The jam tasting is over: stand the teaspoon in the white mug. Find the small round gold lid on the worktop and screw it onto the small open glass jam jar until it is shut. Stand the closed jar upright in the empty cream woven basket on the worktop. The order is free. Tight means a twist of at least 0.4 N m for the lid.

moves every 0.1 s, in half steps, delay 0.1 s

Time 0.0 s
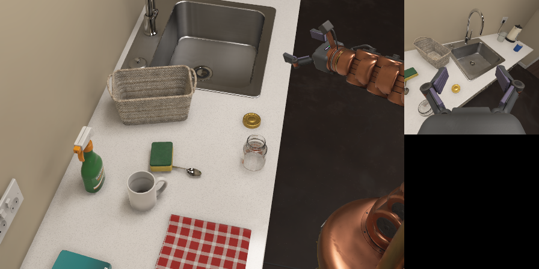C549 R566725529441529575572476565096e626681432

hold
R496510500494500499500
R487528501483502496500
R479548504473504491500
R472560503464506487500
R467570504457510484500
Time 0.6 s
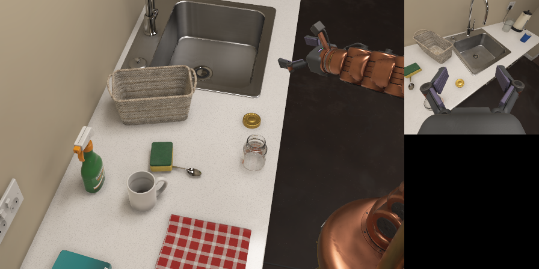C549 R563732530444543571572483567096e629679439

R463580504452512483500
R458588500450514479500e475508628
R459590502451516478500
R459590502452518475500
R458588500452518475500
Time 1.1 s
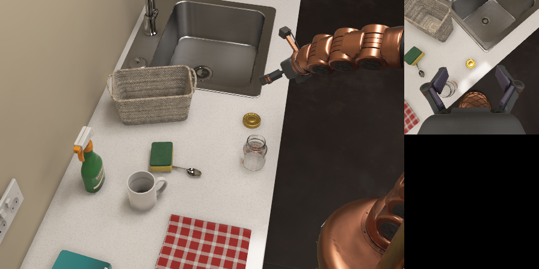C549 R553754531461578548578500563096e627679472

R458588500454520474500
R460586499457520472500
R462580500460518473500
R464572499465518474500
R468562498472516477500
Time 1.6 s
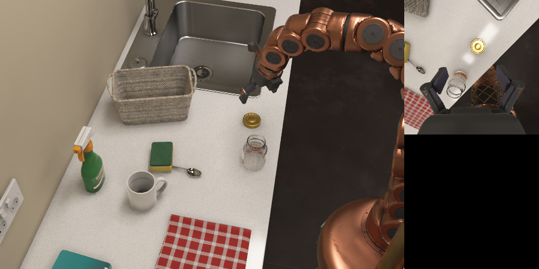C549 R543777531487598514588504548096e603691497

R474548500480512482500
R484530501487508487500
R490514499
R497504499
R500498500501500502500
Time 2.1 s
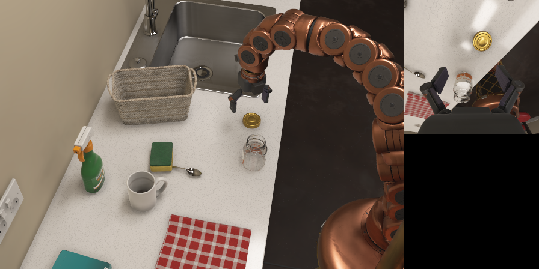C549 R538786531500600500592500540096e585700503

R500498500
R503506505500500500483
R506522513
R510540524
R514556531
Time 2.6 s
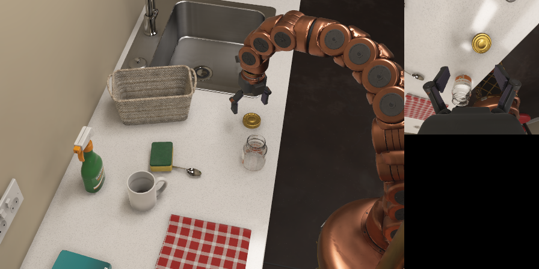C549 R539790533500600500592500540087e585701504

R516564534
R515564533
R514558527
R509548518
R504540510501500502500
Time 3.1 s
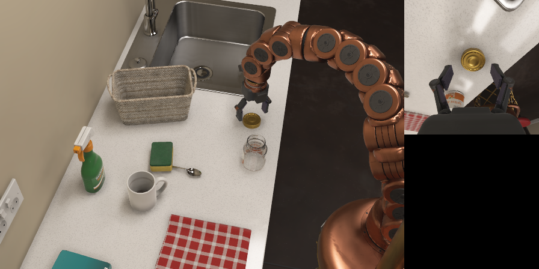C549 R543806541501600499592500540079e584711512

R501536502
R502526499
R502512499
R500504500
hold
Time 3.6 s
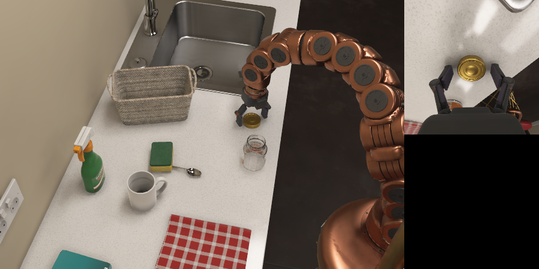C549 R543812542500600500592500540079e584716514

hold
R500500500500500500460
R500500500500500500460
R500500500500500500460
R500500500500500500460
R500500500500500500460
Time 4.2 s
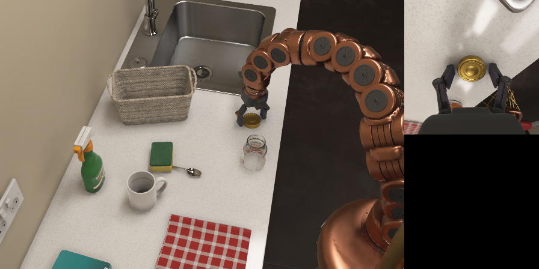C549 R543813542500600500592500540068e584716514

R500500500500500500460
R500500500500500500490
R500500500500500500490
R500500500500500500490
hold
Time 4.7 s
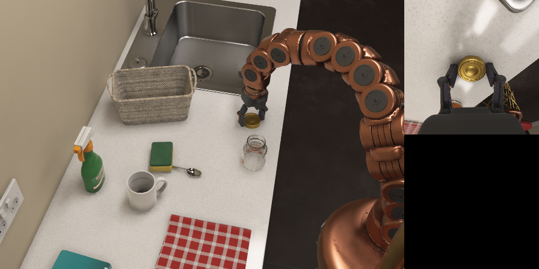C549 R543813542500600500592500540060e584716514

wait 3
R502478499
R502452496500502500500
R505430485
R508416474499502498500
R514406458499504498500
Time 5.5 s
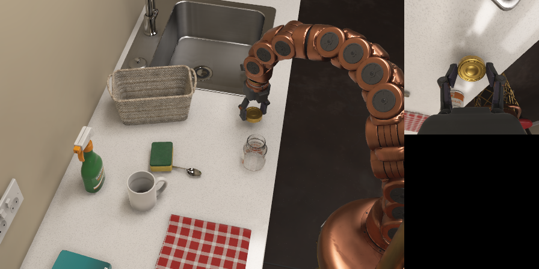C549 R544801539499600501592500539060e586710511

R518406445497506499500
R515410430497506499500e541444456
R509422419497506499500
R501444406498506497500
R494466395498506497500
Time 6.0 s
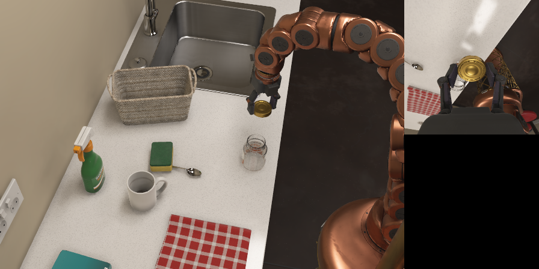C549 R547779521499600501594501534060e597694500

R486484396497504499500
R486494408497504499500
R488498427
R491498447
R494500471497502502500
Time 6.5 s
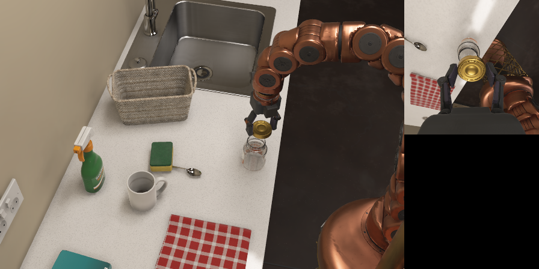C549 R544775498500600501595499531060e596687486

hold
hold
R500500500
R500502500
R497516507
R493530516501500497500
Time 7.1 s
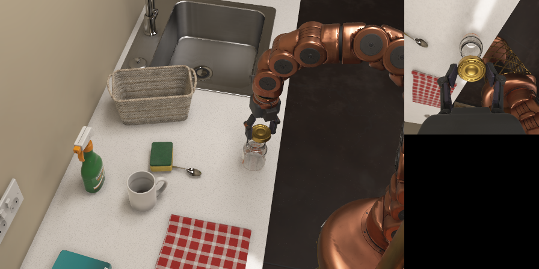C549 R544776495499600500595501530060e596686484

R493536519
R494534513
R498528508
R499524506
R499520503
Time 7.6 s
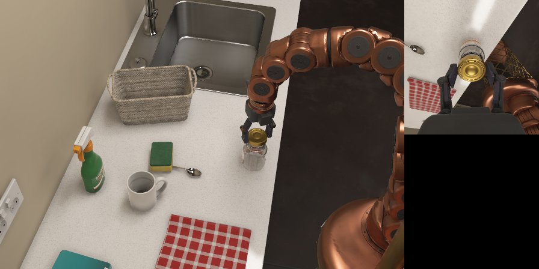C549 R542784499501600500595499530060e591691487

R500516500
R500508500
hold
hold
R500500500
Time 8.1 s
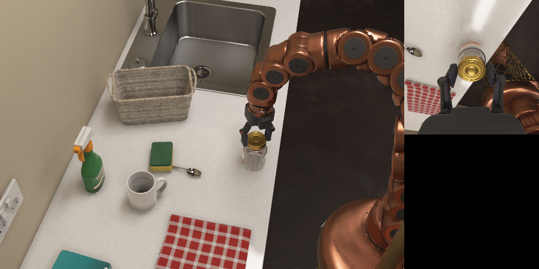C549 R542788499501600500595499530060e590692488

hold
R500504500
R500506500
R501508502
R501508502500502500500
R500510500500516500500
R500510500502532499500
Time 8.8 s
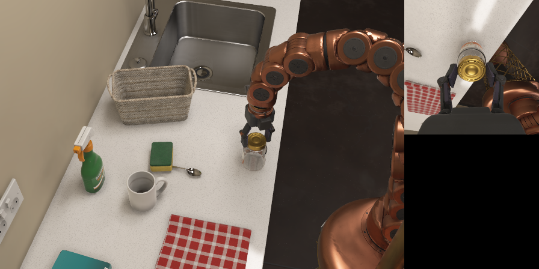C549 R542789499500600500595500530060e590693489

R500508500502552499500
R500508500500566500500
R498508501499574498500
R497508499499576498500
R499508498502570499500
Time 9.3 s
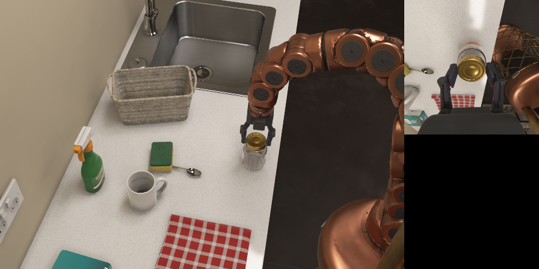C549 R542789499500600500598500481060e588691486

R500508500502550499500
R501506502499534498500
R501508502499526498500
R500508500502526499500
R502506499502526499500
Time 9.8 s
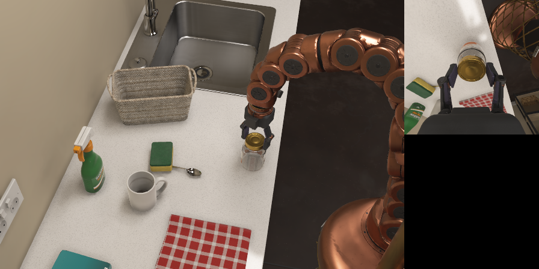C549 R542789499500600499581500441060e586690483

R503506501499526498500
R503506501499526498500
R503508501499524498500
hold
hold
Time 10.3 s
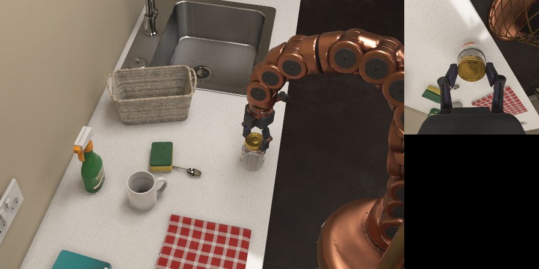C549 R542789499500600500565500424060e585689481

R500500500500500500500
hold
hold
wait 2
R500500500500500500510
hold
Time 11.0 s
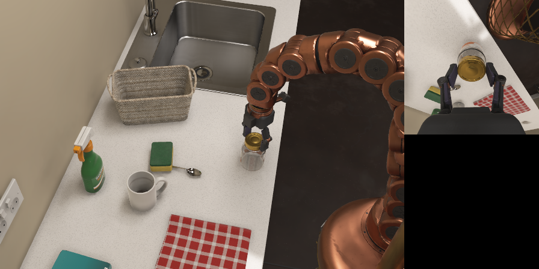C549 R542789499500600500564500424060e585689481

hold
hold
hold
hold
R502494499
R503486501499502498500
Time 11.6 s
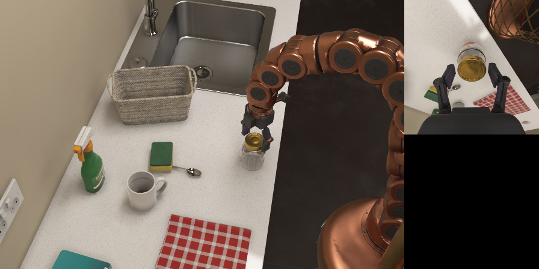C549 R542789499500600500564500424070e585689481

R503482501
R500482500
R500488500
hold
hold
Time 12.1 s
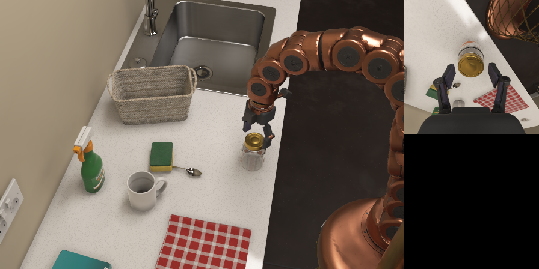C549 R542785499500600499564499423070e586687480

hold
R500500500500500500472
hold
hold
hold
hold
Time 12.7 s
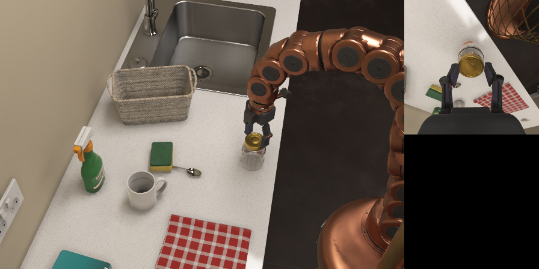C549 R542785499501600499564499423051e586687480

hold
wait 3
R500504500
R500508500
R500512500
R500512500
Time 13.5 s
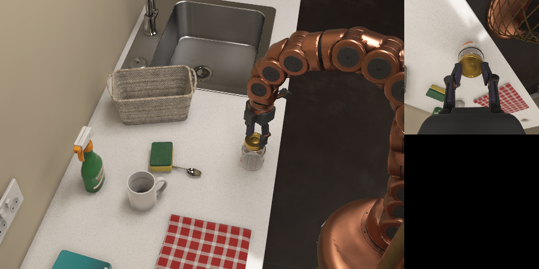C549 R542785499500600499564499423042e586687480

hold
hold
R500514500
R500516500
R500518500
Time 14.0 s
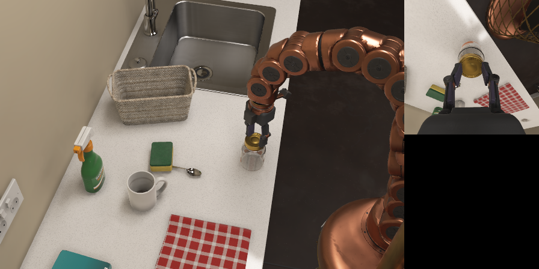C549 R542785499500600499564499423043e586687480

hold
R500518500500508500500
R502518499500522500500
R500518500500542500500
R500520500500560500500
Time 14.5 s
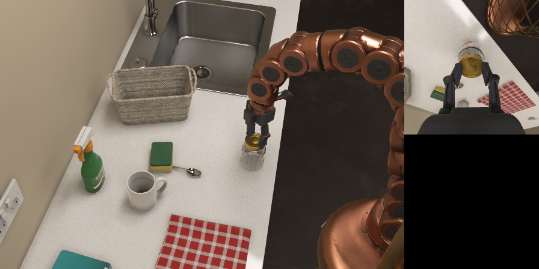C549 R542785499500600499555500416043e586687480

R500520500502572499500
R500518500501576497497
R501518502500578500500
R501520502500578500500
R501520502502578499500
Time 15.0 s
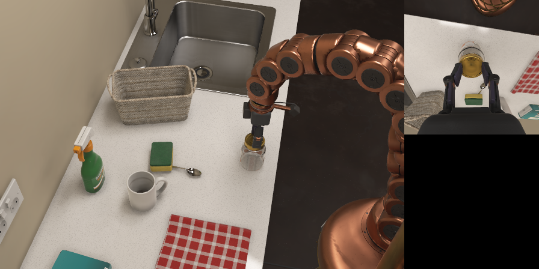C549 R542786499499600499491499400043e582687475

R501520502502576499500
R502520503500576500500
R502520503499578498500
R504518502501578497500
R504520502501578497500
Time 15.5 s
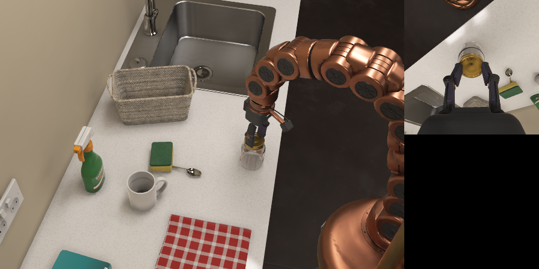C549 R541786499499600499428499430043e579687469

R504520502501578497500
R504520502499578498500
R506520501499576498500
R506520501501576497500
R506522501501578497500
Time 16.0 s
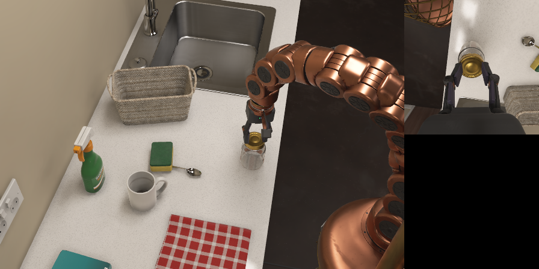C549 R541786499498600500400498494043e576689463

R506522501498578497500
R506522501498578497500
R504522500498578497500
R504522500499578498500
R506522499498578497500
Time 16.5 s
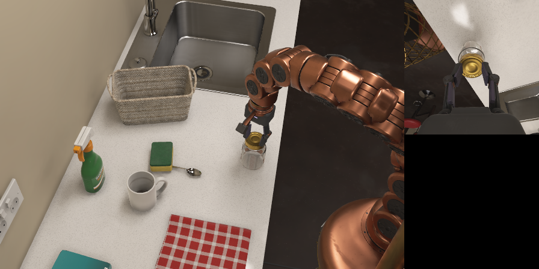C549 R541786499498600501421498561043e573692458

R506522499498578497500
R504524500498574497500
R506524499496548498500
R506522499496520498500
hold
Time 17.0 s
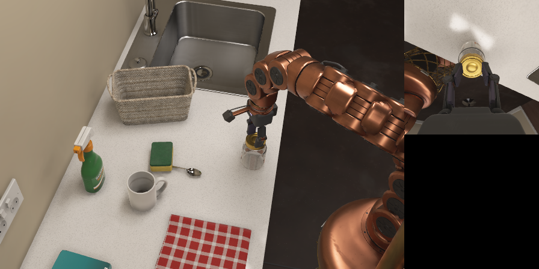C549 R541786499499600502465498594043e571696454

hold
R506522499496502498500
R506524499496516498500
R506524499496532498500
R506524499498544497500
R505524497496552498500
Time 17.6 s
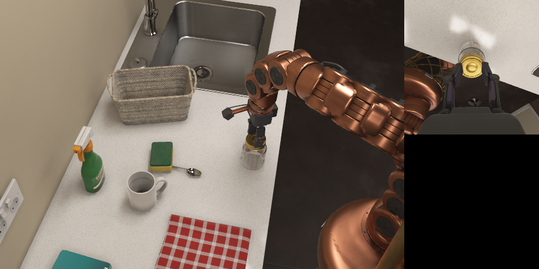C549 R541786499499600502476498597043e570697454

R503524498497558499500
R503524501497558499500
R503526501497558499500
R503526501497556499500
R502526499497538499500
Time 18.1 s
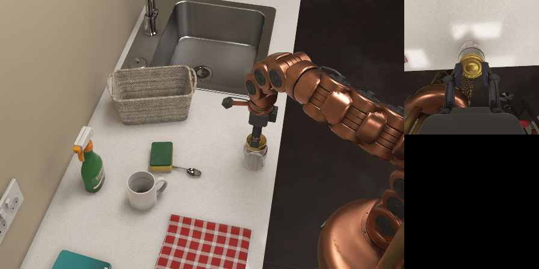C549 R542786499499600502525498597043e569699452

hold
hold
R498500501500500500500
hold
hold
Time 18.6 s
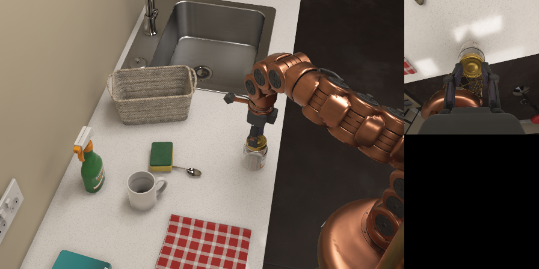C549 R541786500500600502540498592041e569700451

R502504499
hold
R500500500
hold
hold
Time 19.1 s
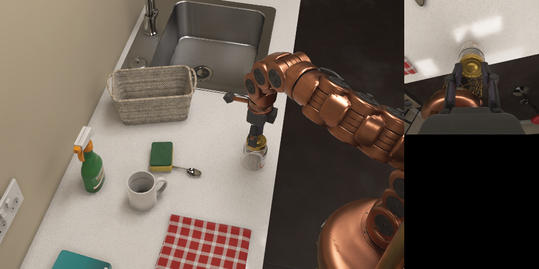C549 R541786500500600502540498592041e569700451

hold
R500500500500500500540
R500500500500500500540
R500500500500500500540
R500502500500500500540
R500502500500500500535
hold
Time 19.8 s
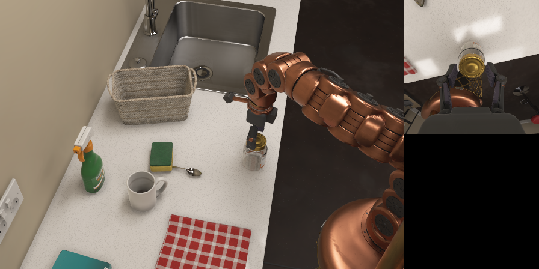C549 R541786500500600502540498592066e569700451

hold
hold
hold
hold
R500502500501498506500
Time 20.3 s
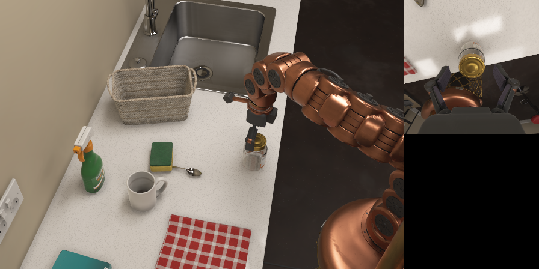C549 R541786499500600502540498592088e569700451

R502506499503496512500
R504506500505496520500
R501506502508494525500
R500504500509492530500
R500504500510492531500
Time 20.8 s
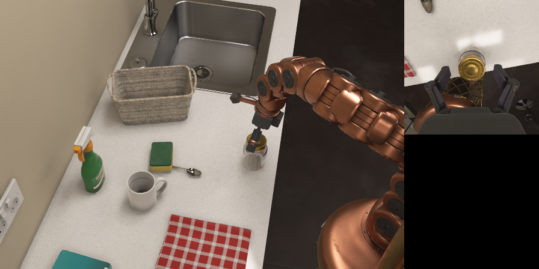C549 R541787499483598505536501593088e574697450

R502504499512494530500
R502506499512494530500
R502508499512494528500e571480539
R503506501511494526500e568488545
R502506499511496521500
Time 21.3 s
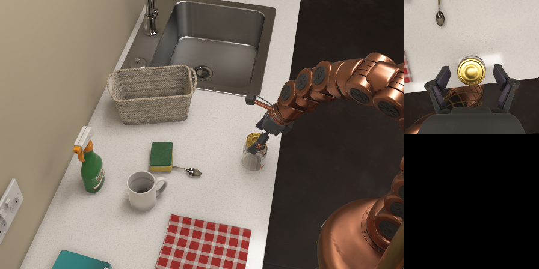C549 R542789499455589511529503596088e592690458

R502504499508496516500e560500552
R502504499506498513500
R501502502507498512500
R500502500505498509500
hold
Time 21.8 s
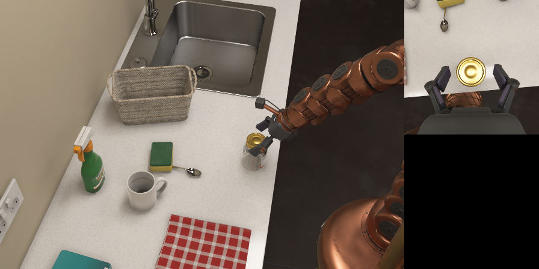C549 R542790499442580515526501597088e610691474

R500500500501500502500
hold
hold
hold
R500500500500500500460
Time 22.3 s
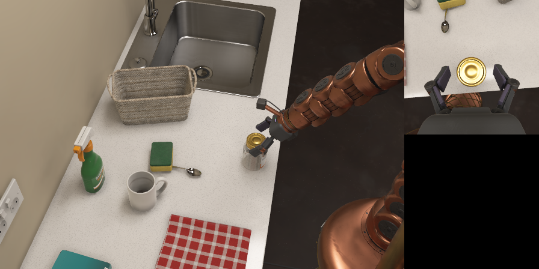C549 R542791499441579515525501597088e613692478

R500500500500500500460
R500500500500500500460
R500500500500500500460
R500500500500500500460
R500500500500500500460
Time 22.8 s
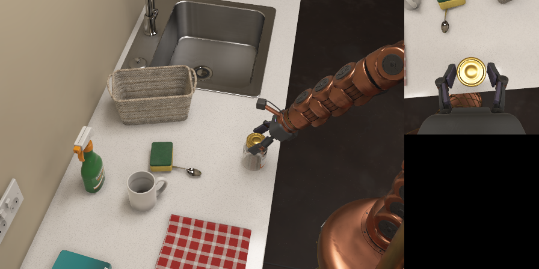C549 R542791499441579515525501597061e613692478

R500500500500500500490
R500500500500500500490
R500500500500500500490
hold
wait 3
R498478501e480478456
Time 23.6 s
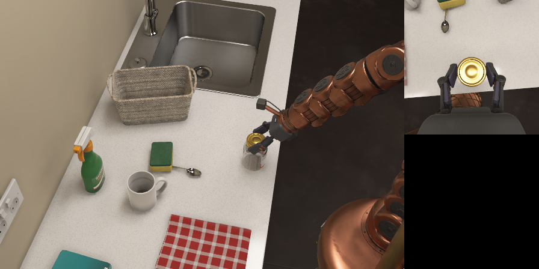C549 R542791499441579515525500597059e613692478

R498454504e467464419
R486432511e467462419
R475422520501500502500e470470439
R459416532
R448418541
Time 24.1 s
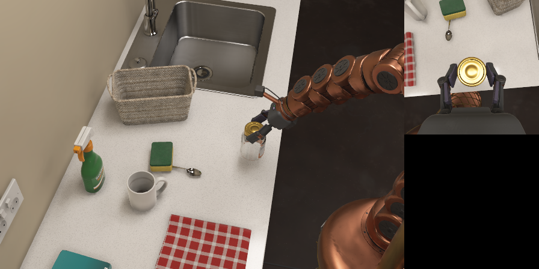C549 R539777501441580515526500597059e605685461

R438420548500500504500
R433424551
R426438555
R420452561
R416470566501500506500
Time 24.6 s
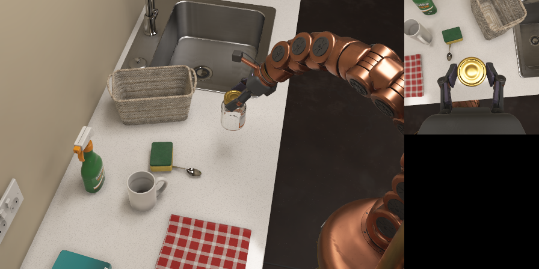C549 R522758513442580515526500597059e590683458

R413484568
R411494569
R413496568
R418498562502500508500
R425498558
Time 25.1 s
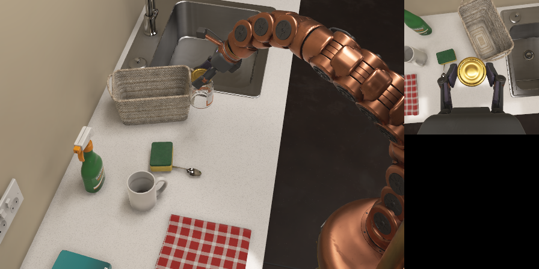C549 R498754530442580515526500597059e574690477

R431498552
R436498549
R439498547e473536575
R441498546500500507500e471532567
R443500542e466538559
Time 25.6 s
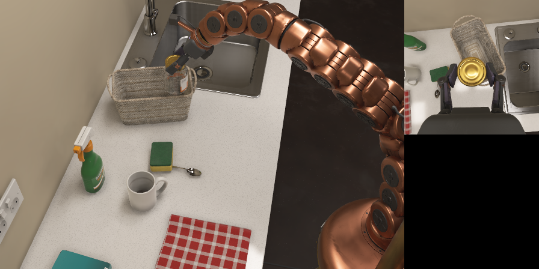C549 R480753543440578516525500597059e566701498

R445496541e461548555
R449500539e458554547
R457502533502500503500e459556537
R472502524502502503500e472540519
hold
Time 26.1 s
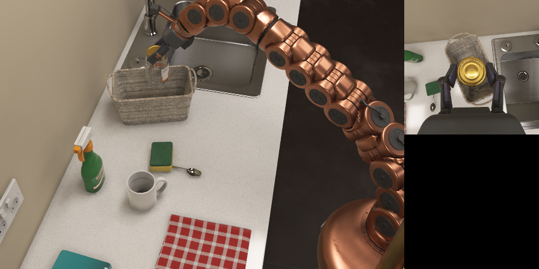C549 R466753553439577516525500597059e555715512

hold
hold
hold
hold
R497522499
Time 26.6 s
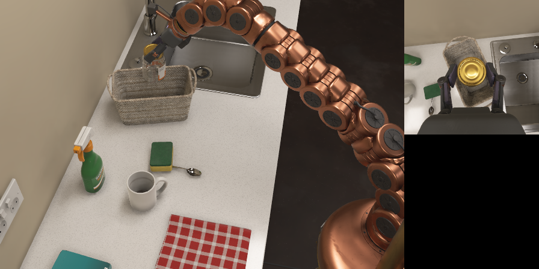C549 R465754555438577517526500597059e553716513

R497548499
R497572499
R497588499
R497596499
R497594499
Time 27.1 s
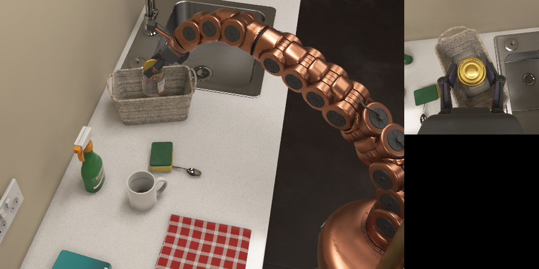C549 R463771555438577516526500597059e553718512

R499578498
R498560497502498499500
R501538497
R500524500
R502512499
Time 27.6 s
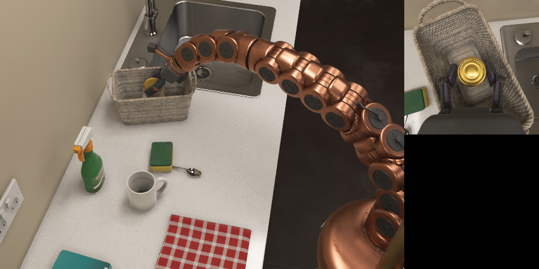C549 R463789555438577516525499597059e550726511

hold
hold
R500500500500500500500
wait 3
R500500500500500500510
hold
hold
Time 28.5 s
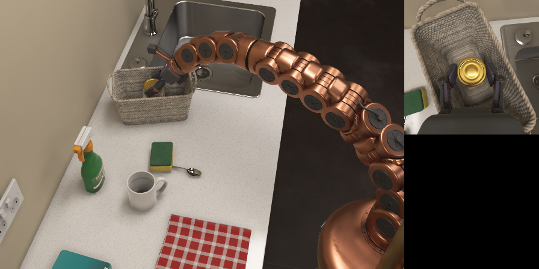C549 R463789555438577517525499597060e550726511

hold
hold
hold
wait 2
R502494499498494501500
R502488499498488501500
